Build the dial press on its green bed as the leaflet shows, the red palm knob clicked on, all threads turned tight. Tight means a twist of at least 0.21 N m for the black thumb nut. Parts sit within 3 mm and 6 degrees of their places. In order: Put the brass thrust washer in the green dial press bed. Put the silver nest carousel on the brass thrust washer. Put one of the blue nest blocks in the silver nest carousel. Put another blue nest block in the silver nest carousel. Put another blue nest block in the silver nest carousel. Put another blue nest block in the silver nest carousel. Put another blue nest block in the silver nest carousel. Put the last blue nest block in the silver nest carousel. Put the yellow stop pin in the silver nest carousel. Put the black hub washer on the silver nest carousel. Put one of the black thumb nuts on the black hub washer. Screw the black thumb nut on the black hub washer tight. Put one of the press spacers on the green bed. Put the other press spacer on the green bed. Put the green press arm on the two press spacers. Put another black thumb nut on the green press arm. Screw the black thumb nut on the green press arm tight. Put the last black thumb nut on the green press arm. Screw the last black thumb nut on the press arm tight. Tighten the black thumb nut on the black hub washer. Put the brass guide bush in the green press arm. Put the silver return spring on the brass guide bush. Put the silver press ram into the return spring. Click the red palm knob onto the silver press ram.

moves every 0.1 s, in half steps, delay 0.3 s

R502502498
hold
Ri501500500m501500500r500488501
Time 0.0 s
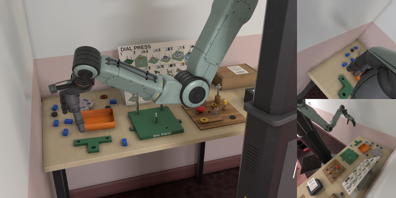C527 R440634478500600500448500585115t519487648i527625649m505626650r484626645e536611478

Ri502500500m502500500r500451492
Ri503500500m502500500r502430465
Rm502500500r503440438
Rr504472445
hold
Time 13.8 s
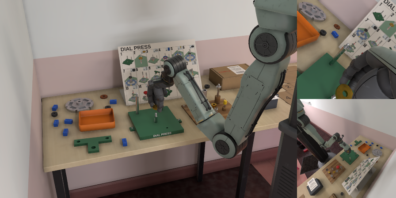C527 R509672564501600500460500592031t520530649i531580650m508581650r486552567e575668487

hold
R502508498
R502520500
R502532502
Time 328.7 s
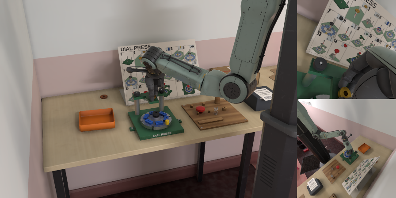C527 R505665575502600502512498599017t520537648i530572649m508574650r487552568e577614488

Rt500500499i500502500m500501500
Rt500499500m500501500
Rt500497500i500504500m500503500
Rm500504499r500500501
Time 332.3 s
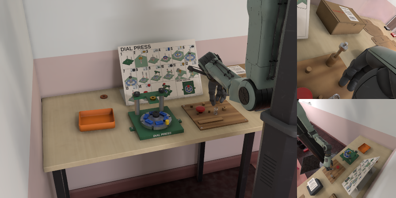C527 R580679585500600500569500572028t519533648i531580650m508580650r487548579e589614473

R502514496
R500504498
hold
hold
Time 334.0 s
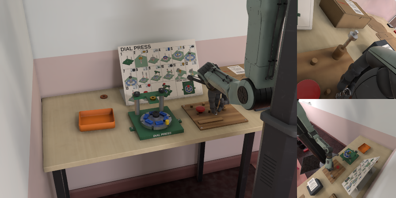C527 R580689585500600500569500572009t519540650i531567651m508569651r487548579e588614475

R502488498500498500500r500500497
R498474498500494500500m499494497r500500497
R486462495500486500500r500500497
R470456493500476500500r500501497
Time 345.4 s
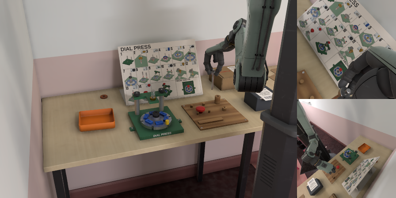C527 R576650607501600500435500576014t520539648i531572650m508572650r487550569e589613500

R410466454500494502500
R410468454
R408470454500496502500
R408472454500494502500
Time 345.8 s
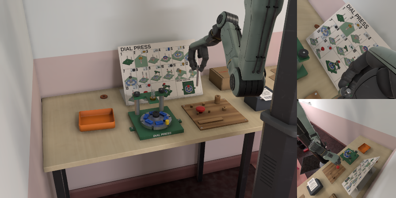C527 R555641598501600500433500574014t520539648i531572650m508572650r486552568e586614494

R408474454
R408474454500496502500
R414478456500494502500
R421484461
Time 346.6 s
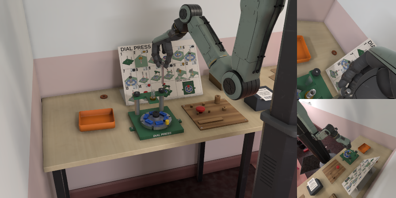C527 R514629579501600500429500570014t519539648i531572650m508572650r486552568e580614493

R493506493
hold
R502502498500500502500
hold
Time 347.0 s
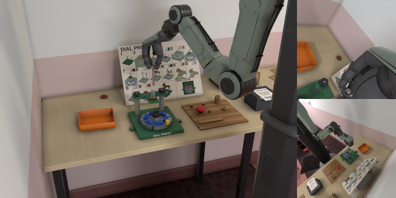C527 R506629575501600500428501569014t520539648i531572650m508572650r486552568e578614493

R502502496
R502512496502500500500
R504524496
R504538496502500502500
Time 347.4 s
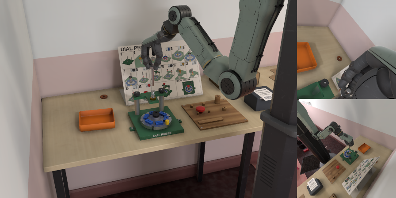C527 R505629575500600500428500569014t519539648i531572650m508572650r486552568e578614493

R502546496502500502500
R502544498
R502536498502500500500
R500528498
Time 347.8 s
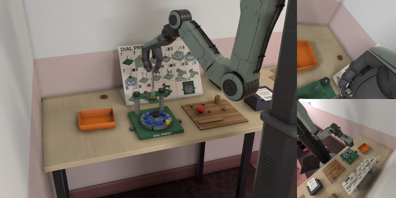C527 R506634575500600500428499569014t520539648i531572650m508572650r486552568e580614490

R500518496
R502512496
R502510498
R500508498
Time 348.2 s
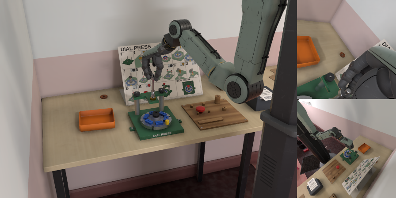C527 R506642575499600501428499569014t519539648i531572650m508572650r486552568e582614488

R500506498
R502504496
R502502496
hold
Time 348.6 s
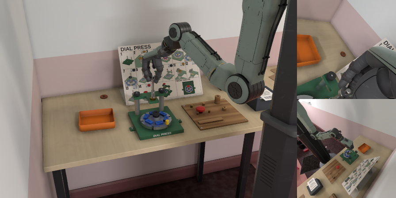C527 R506644575499600501428499569014t519539648i531572650m508572650r486552568e582614487

hold
R502516498
R502530498
R502540496
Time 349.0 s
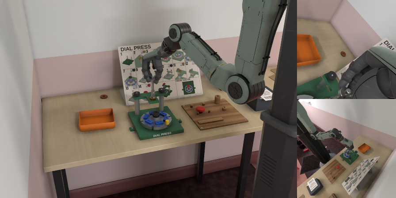C527 R506645575499600501428498569014t519539648i531572650m508572650r486552568e582614487

R500542496
R500536498
R502524498
R502512498
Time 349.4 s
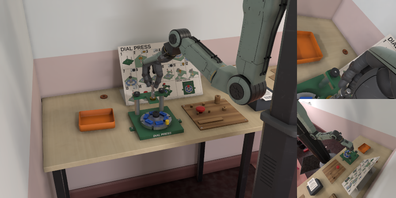C527 R506652575499600501428499569014t519539648i531572650m508572650r486552568e583614485

hold
Rt500518494m500489495r500500499
hold
Rt500514496i499493498m500492496
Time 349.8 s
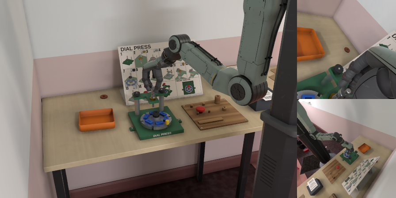C527 R506656575499600501428499569014t519539648i531572650m508572650r486552568e584615484

Rt500505499i500498499m499497499r500500501
Rt501500500i500501500m499500500r500500501
Rt500499500m500501500
Ri499501500
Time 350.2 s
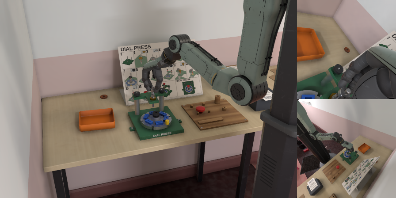C527 R506656575499600501428498569014t519538648i531572650m508572650r486552567e584615484

Rt500499500i500501500m500501500
Rt500498500i500503500m500503500
Rt500497500i500504500m500504500
Ri500503500
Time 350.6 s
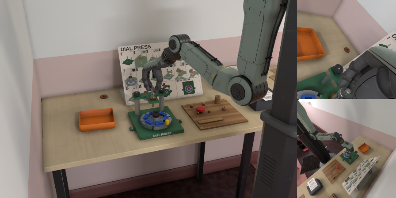C527 R506656575499600501428498569018t519536649i531574650m508574650r486552568e584615484

Rt500499500i500502500m500502500r500498505
Rr501497508
R502490496r501497508
R502476498r500499506
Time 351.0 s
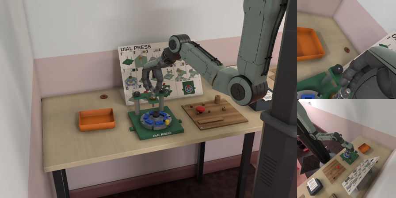C527 R506656575499600501428498569025t519534649i531578650m508577650r486552568e584615484

R506464503r500500504
R511460507
R526470520
R543488534r500500501
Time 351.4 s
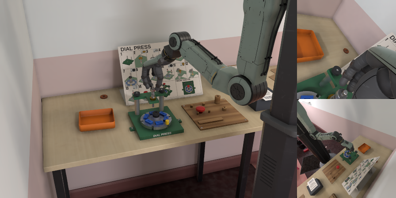C527 R506652575499600502428498569025t519534649i531578650m508578650r487548578e584615485

R560508543
R574522549
R582532545
R587540536500500498500
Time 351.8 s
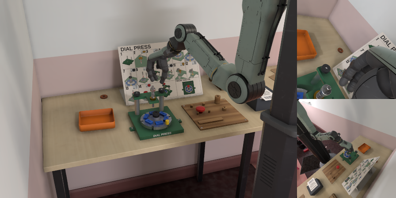C527 R513647581499600501428498569025t519534649i531578650m508578650r487548579e583614487

R588546526
R587550516
R588552506500500498500
R586554500
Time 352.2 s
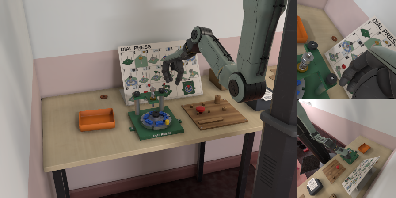C527 R531654591499600501427499569025t519534649i531578650m508578650r487548580e584614488

R579552495
R569548490
R555540489
R543534490498500498500
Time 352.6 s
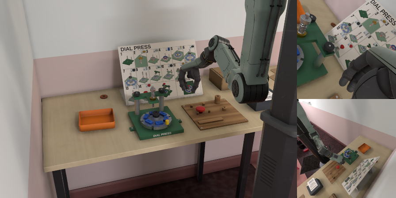C527 R550666592499600501427499569025t519534649i531578650m508578650r487548580e586615485

R529528493
R516520495
R508512497
hold
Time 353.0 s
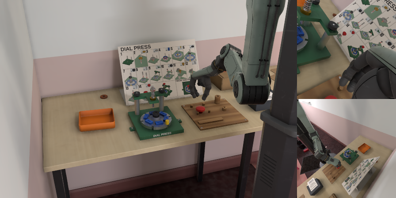C527 R561674590500600500427500569025t519534649i531578650m508578650r487548580e586615483

hold
hold
R502506498t500497500i500503500m500504500
R502514498t500494500i500507500m500507500
R500520498t500491500i500510500m500510500
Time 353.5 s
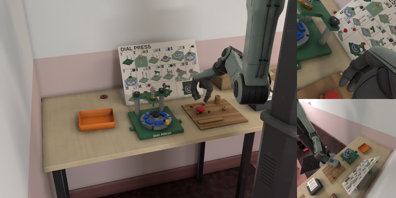C527 R563676590500600500427500569025t519534649i531578650m508578650r487548580e587615483

R500526498t500489500i500511500m500511500
R502528498t500491500i500509500m500509500
R502530498
R502530498
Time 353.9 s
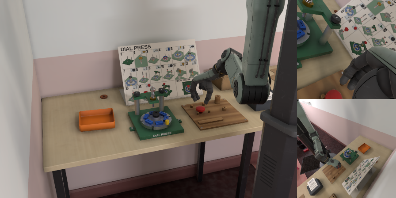C527 R562679590500600500427500569037t519528649i531585650m508585650r487548580e587615483

R502526498
R502522498
R502518496
R502514496
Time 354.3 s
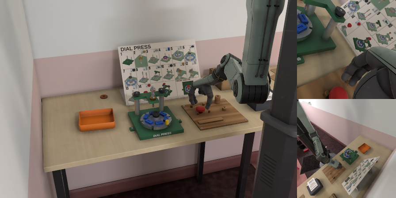C527 R562685590500600500427500569055t519520649i531593650m508593650r487548580e587615484

R502510498
R502506498
hold
hold
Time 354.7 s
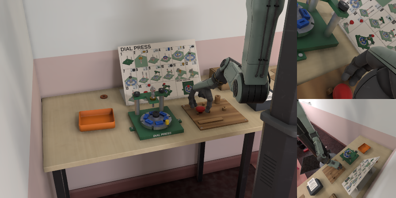C527 R562689590500600500427500569055t519519649i531593650m508593650r487548580e587615484

Rt500505500i500496500m500496500
Rt500507500i500495500m500495500
Ri500495500m500495500
R502502498t500504500i500495500m500495500
Rt500504500i500495500m500495500
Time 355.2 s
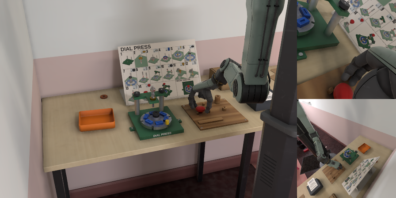C527 R562690590500600500427500569053t519520649i531593650m508593650r487548580e587615485

Ri500494500m500494500
Rt500504500i500494500m500494500
Rt501505499i499497499m500497499
Rt502518496i499493498m500493497r500500497
